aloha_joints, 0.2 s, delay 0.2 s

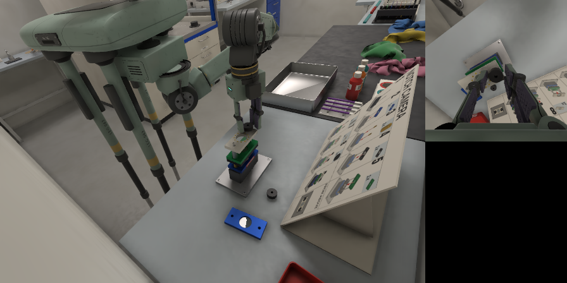R joints -55 107 56 127 55 105 136, 521 -77 169, 0 0 -100, 62 79 0, 34. Torso joints 611. Base. Camera 722 -529 532, -46 62 -64, 86 48 -16
[-0.951, 1.862, 0.972, 2.214, 0.959, 1.832, 2.373, 0.28, 0.611, 0.000, 0.000, 0.000]

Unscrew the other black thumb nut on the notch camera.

[-0.928, 1.830, 0.957, 2.213, 0.971, 1.866, 2.565, 0.19, 0.611, 0.000, 0.000, 0.000]
